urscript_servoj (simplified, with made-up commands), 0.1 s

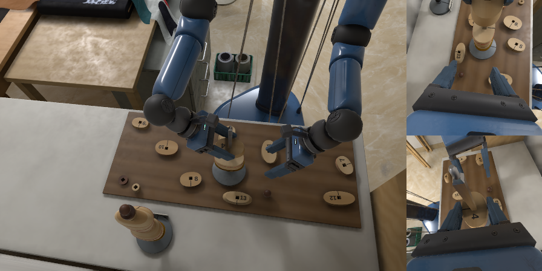R joints -13 37 53 47 -96 84, 569 67 192, -27 69 -67, 93 38 1, 55. L joints 12 5 96 35 -86 97, 533 182 139, 34 -52 -78, -92 -35 -18, 75. Torso joints 803. Base. Camera 883 218 891, -39 -29 -88, -50 86 -6
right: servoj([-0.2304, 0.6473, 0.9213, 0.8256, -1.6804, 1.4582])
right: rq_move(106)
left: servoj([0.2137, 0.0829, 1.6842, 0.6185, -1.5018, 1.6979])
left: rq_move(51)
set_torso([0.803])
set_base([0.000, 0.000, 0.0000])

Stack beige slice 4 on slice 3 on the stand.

right: servoj([-0.2299, 0.6683, 0.7850, 0.8136, -1.5979, 1.3727])
right: rq_move(126)
